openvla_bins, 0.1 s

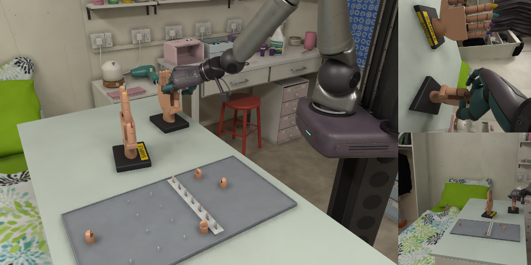R -81 -130 1099, -39 32 86, -91 2 -42, 23, tips 16 21 106, 16 73 108, 6 43 73, -10 40 62, -22 39 56. Base. Camera 528, 0 -89 -46

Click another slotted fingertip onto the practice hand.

128 122 125 128 128 128 46 128 130 128 128 126 128 128 129 129 128 128 129 128 128 129 128 128 128
